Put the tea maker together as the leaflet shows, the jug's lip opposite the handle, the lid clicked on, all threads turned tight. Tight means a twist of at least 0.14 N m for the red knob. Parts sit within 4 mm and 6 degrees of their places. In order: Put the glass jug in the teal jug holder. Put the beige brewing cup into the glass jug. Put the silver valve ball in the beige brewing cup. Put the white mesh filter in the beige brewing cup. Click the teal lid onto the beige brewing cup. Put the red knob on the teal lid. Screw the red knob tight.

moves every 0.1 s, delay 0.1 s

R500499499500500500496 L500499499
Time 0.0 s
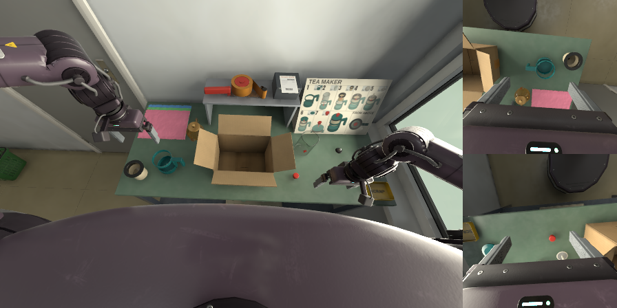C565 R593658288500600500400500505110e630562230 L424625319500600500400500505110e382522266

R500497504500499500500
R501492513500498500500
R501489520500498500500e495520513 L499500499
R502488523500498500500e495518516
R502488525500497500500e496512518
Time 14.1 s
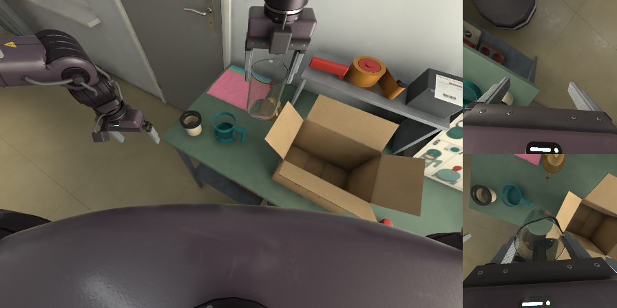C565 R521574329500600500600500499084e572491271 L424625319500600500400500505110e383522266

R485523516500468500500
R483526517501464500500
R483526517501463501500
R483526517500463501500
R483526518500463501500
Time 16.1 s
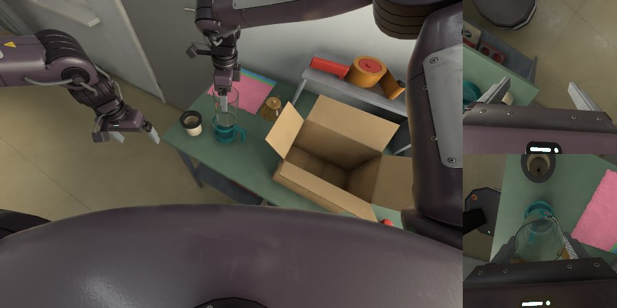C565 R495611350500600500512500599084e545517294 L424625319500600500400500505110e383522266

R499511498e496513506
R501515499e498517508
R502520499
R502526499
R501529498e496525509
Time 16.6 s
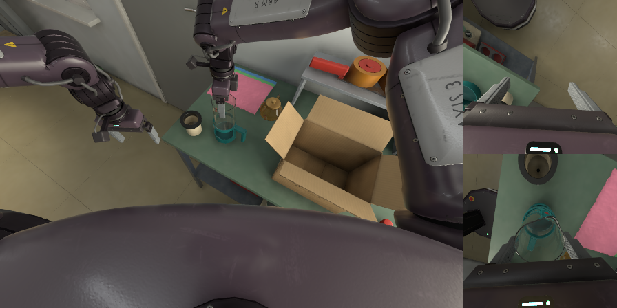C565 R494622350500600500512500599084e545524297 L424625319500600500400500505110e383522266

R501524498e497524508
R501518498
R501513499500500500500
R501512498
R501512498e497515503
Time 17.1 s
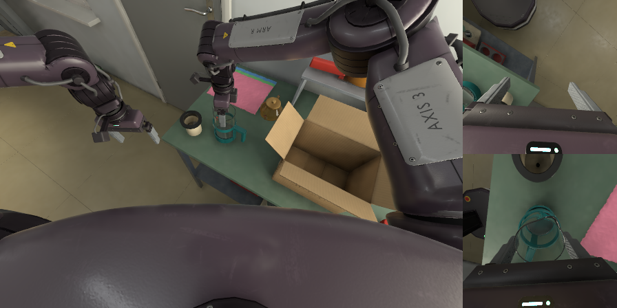C565 R494632350500600500512500599084e545532300 L424625319500600500400500505110e383522266

R501510499e499515503
R502505499
R502501498
hold
R501499498
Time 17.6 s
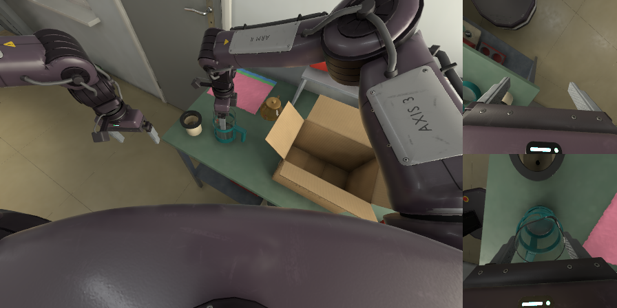C565 R494635350500600501512499599084e545535300 L424625319500600500400500505110e383522266

R501500498500500500513
hold
hold
hold
hold
hold
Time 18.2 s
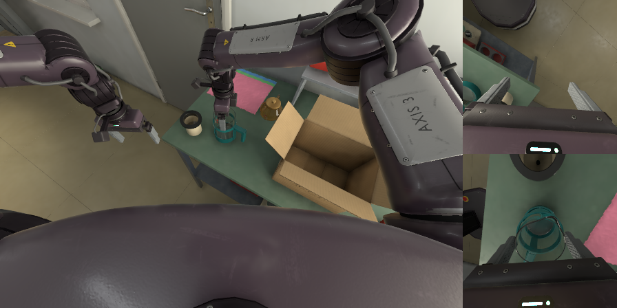C565 R494636350500600500512500599097e545536301 L424625319500600500400500505110e383522266

hold
hold
R501490499
R501479499
R501469499
R502462498
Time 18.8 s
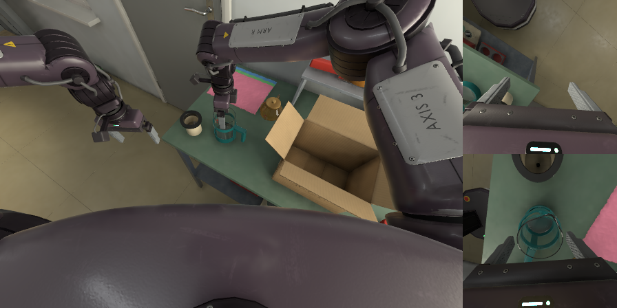C565 R494628350500600501512499599097e546531299 L424625319500600500400500505110e383522266

R502456498499500500500
R501453499
R501454499
R501458498
R501468498
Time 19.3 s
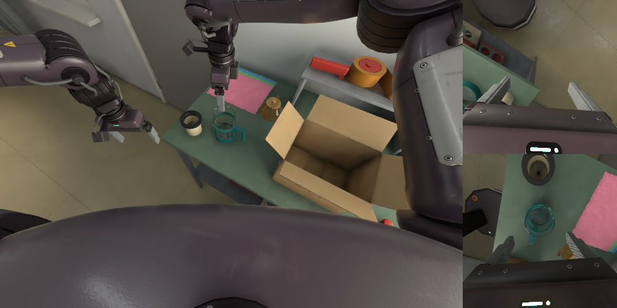C565 R494604350500600500512500599097e546518295 L424625319500600500400500505110e383522266

R501479498
R501490498
R502496499
hold
hold
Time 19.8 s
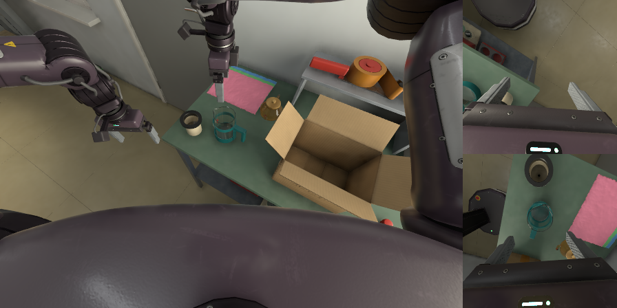C565 R494598350500600500512500599097e545515293 L424625319500600500400500505110e383522266

R501500498
hold
R501500498
hold
hold
R502500498
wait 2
B499497495
B495488482
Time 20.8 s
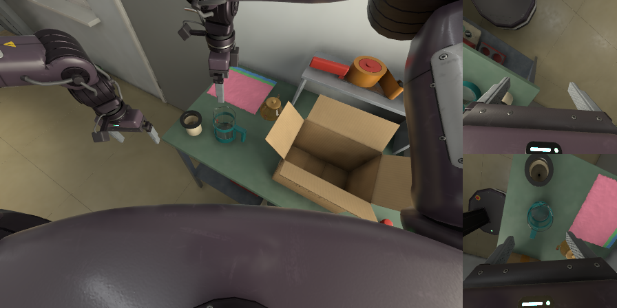C565 R494598350500600500512500599097e546516293 L424625319500600500400500505110e384522266

B490477465
B486467450
B484462442
B485462442
B487467450
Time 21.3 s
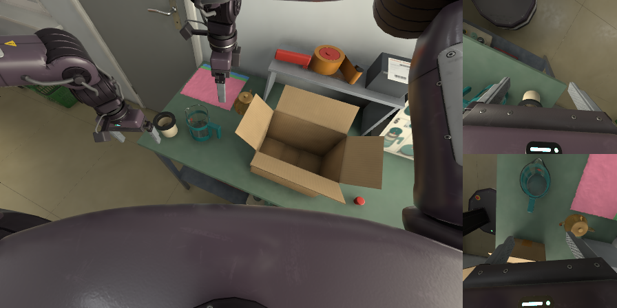C565 R495598349500600500512500599097e550515291 L425624318500600500400500505110e386522267

B490477465
B495490484
hold
hold
hold
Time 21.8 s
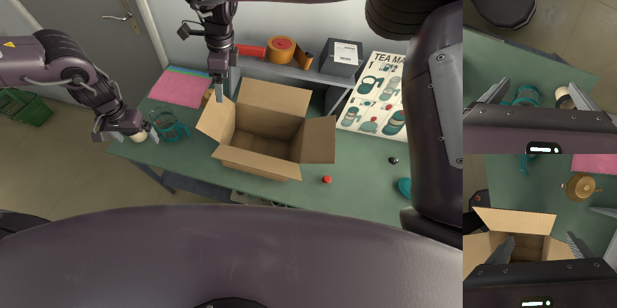C564 R494598350500600500512500599097e544516294 L423625319500600500400500505110e382523266

hold
hold
hold
hold
hold
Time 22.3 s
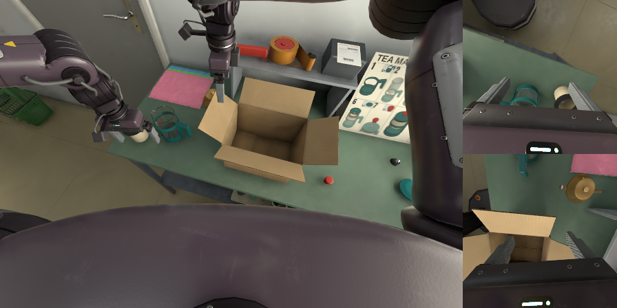C565 R494598350500600500512500599097e545515293 L424625319500600500400500505110e382522266

hold
R512498496500501500460 L494501507500503500500
R526496493500503500460 L487503516500507500500
R539493491500505501460 L480506526500511500500
R547492489500506501500 L473509533500514501500
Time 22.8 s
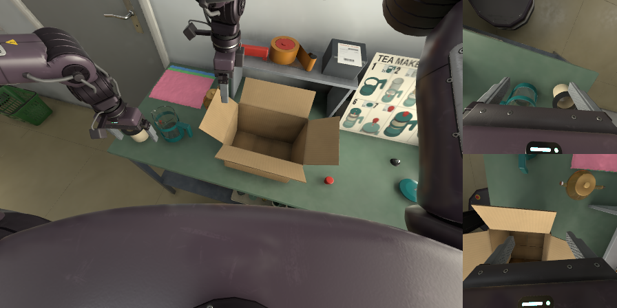C565 R502597348500600500515500599097e556513293 L420626324500600500401500512110e385522269

R551492489500507500460e542488490 L468510537501515501500
R552493488500508499460e538486485 L467510538501516500500
R551492486500508500469e538489484 L468512536501515500500
R552492486499507500500 L472514532501514500500
R554493488499507500500 L484516519501510500500
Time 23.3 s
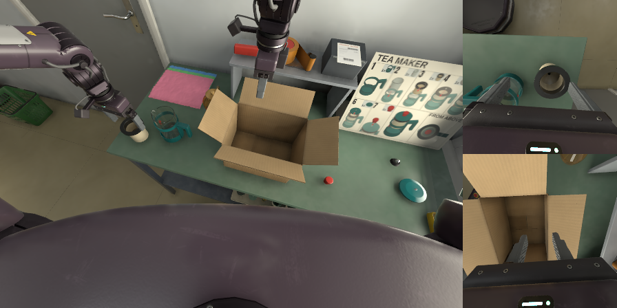C565 R529593342500600500528500596033e580507284 L403633345500600500408500540110e393524281

R554496488500508500500 L494516507500505501500
R554498487500508500500 L499510500
R553501488500508500500
R553504488500508499500 L501499498501500500500
R553506489499508499500
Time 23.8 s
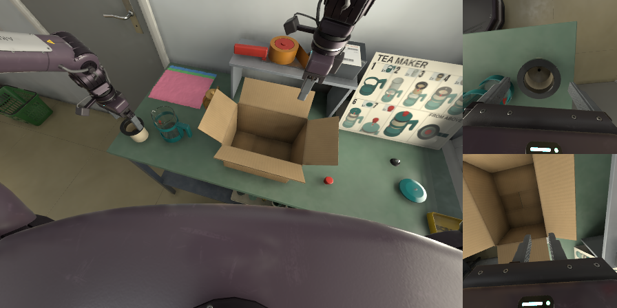C565 R557592336499600500542500591032e600509272 L399639348500600500411500546110e394527284

R552509489499508500500e523508482 L500499499
R552511490500508500500
R552512490500508499500
R551513489500508499500
R551515489500508500500
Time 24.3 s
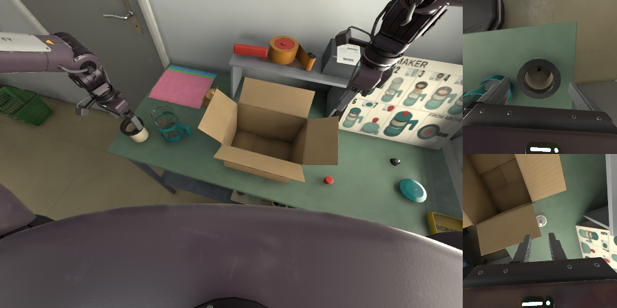C565 R586598330500600500556500583032e614515260 L399639349500600500412500547110e394527284

R550516490500508500500
R549518490500509499500
R548521490500509499500
R547524490500509500500
R546525490500509500500
